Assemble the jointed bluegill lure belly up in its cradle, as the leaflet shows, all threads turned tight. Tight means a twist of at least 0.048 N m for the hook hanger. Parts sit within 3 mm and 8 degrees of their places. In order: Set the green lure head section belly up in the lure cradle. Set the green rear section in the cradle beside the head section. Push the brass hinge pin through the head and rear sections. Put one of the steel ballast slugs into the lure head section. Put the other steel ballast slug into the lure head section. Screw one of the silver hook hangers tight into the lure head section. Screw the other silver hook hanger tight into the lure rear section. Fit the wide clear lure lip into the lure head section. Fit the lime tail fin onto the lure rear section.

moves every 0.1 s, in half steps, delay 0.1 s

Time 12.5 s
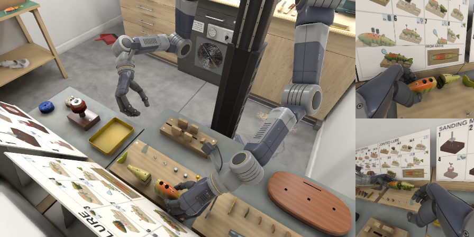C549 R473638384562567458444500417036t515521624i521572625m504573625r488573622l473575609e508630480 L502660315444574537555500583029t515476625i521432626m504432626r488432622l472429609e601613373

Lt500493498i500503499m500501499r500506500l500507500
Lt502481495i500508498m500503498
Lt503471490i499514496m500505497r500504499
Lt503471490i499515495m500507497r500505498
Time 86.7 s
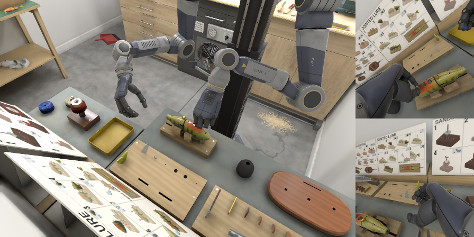C549 R470646391562567459445500416038t515520624i521573625m504573625r487574621l472576610e511631480 L526648375500600500551500586000t515462624i517445625m506456574r490460566l479461559e612622385

L501500503496594505500t500496500i500504500
L504500501496604505500t500498499i500503499e586426430
L506500502498602506500t500494498i501508497m500500498r500500498l500500499
L504500501500592506500t500491496i502512495m500500497r500500497l500500497
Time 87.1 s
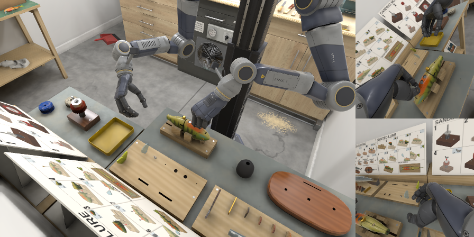C549 R470646391562567459445500416038t515520624i521573625m504573625r487574621l472576610e511631480 L526648375497600498593503536000t515460625i516447626m506456574r490460566l479461559e627612375

L502498501503580505500t501490496i502509496m500500497l501500497
L502498501501574503500t501490496i501508496m500500497r500500497
L502498501501572503500i501507496m500500497r500500497l501499498
L503498499501572503500m500500497l500500498
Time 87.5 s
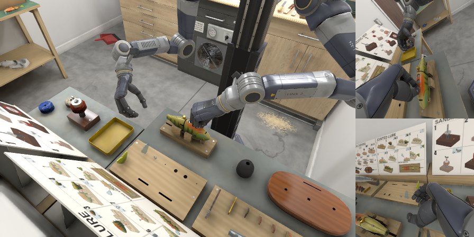C549 R470646391562567459445500416038t515520624i521573625m504573625r487574621l472576610e511631480 L526648375495600501597505476000t515460624i517450625m506456570r490460562l479461556e631591359

L500498500501574503500m500500497r500500497l500500498
L497498501502582501500m500500497r500500497l500500498
L497498503500598500500
L499498504498610499500m500500497r500499498l500499498e385482479
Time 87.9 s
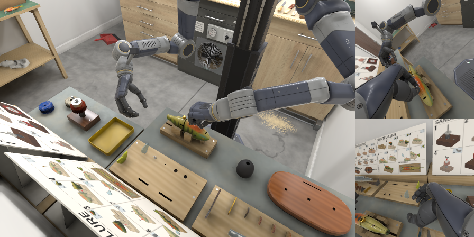C549 R470646391562567459445500416038t515520624i521573625m504573625r487574621l472576610e512631480 L526648374496600505567506426000t515459623i517448625m506456567r490460559l479461554e621588355

L499498504496614499500
L498496506494614500500e370466495
L500496506494614500500m500499498r499499499l500499499
L503498503494588500500
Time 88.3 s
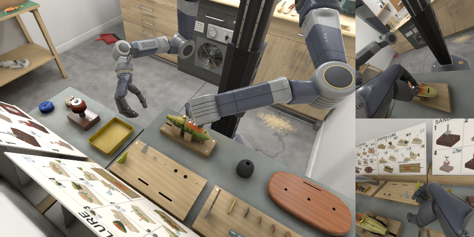C549 R470646391562567459445500416038t515520624i521573625m504573625r487574621l472576610e511631480 L525648375499600504488503401000t515459623i517449625m507456564r490459558l479460552e596583352

L501498503496542499500
L504498501498510499500t501493498i501507498r500499499l500499499
Lt501497499i501503499r500498499
L504500499t501498499i501502499m500500501r500499500l500500501
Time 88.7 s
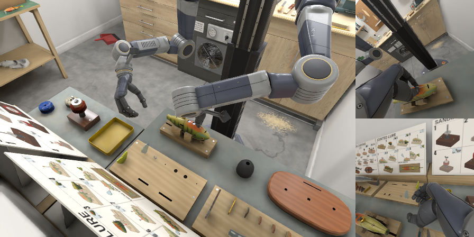C549 R470646391562567459445500416038t515520624i521573625m504573625r487574621l472576610e512631480 L525648375500600502460502408000t515459623i517448625m506455563r490458557l478458551e584580354

Lm500501502r500500502l501501502
Lt500497499i500503499m500501503
Lt500498500i500502500m500500502
L502496501500494500500t500499500i500501500m500499499r500500499l500500499e501494498
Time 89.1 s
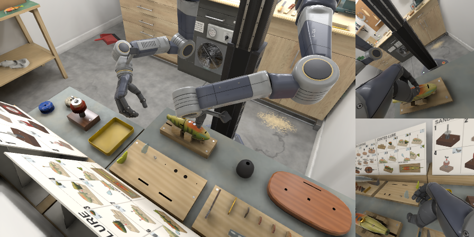C549 R470646391562567459445500416038t515520624i521573625m504573625r487574621l472576610e512631480 L525648375501600502460502408000t515460623i517448625m507456565r490458558l479459553e584580354

L502496501500486500500t500501500i500499500m500500498e509496497
L502496501500472500500t500502500i500498500m500500498
L502496501502456501500t500503500i500497500m500500499l500499500
L503496499504428499500t501504500i500496500e572518491
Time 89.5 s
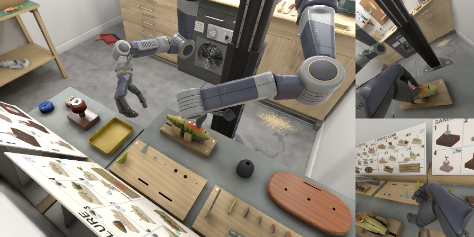C549 R470646391562567459445500416038t515520624i521573625m504573625r487574621l472576610e512631480 L525647375501600502475502403000t515462624i517446625m507455564r490458557l478459552e587580353

L504496499506404500500t500505500i499494500m500502503r500501503l500501502
L504496499506392502500i499494500m500503505r500501504l501503503e620528504
L504496501503390503500t500503500m500501507l500501503
L504496501501396503500i499498500l500500502e607516519
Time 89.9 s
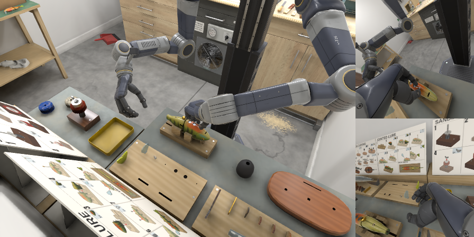C549 R470646391562567459445500416038t515520624i521573625m504573625r487574621l472576610e512631480 L525647374498600505545505411003t515466624i516440625m507458567r490459560l478461554e607585352

L503498503501402503500r500500502l500500502
L503500505500410500500m500500502
L501500504500420500500m500500502r500500502l501500502e547516523
L501498504500426500500m500500502r500500502e534538532
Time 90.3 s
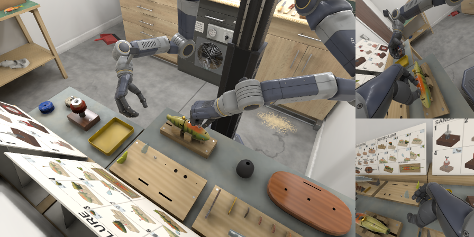C549 R470646391562567459445500416038t515520624i521573625m504573625r487574621l472576610e511631480 L526647374495600502592506462004t515467624i515439625m507457571r490459562l478461556e627587356

L501500504501426498500m500500502r500500502l500500502
L501502503499424497500r500500502l500500502
L499502502499420497500m499499501r500500502
L498502499499408496500
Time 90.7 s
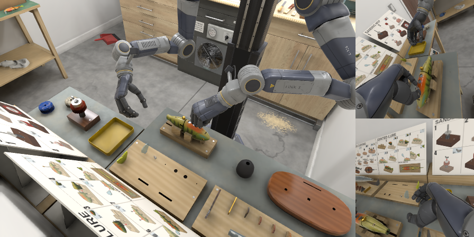C549 R470646391562567459445500416038t515520624i521573625m504573625r487574621l472576610e511631480 L526647375495600499597505525004t516467624i515439625m507457574r490459565l478460559e631604368

L498504499502396492500r500501501l501501501
L500504500502392492500e407578572
L504504501502394494500
L505504504501428496500
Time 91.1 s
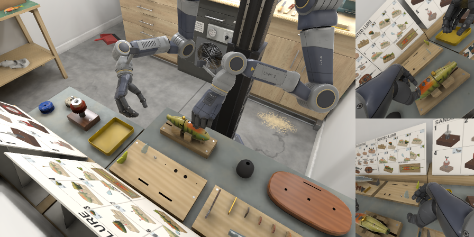C549 R470646391562567459445500416038t515520624i521573625m504573625r487574621l472576610e511631480 L525647374498600500559501580005t516467624i515439625m506456574r490460566l479461560e619619381

L505506504501472496500
L506504500499494497500
hold
hold
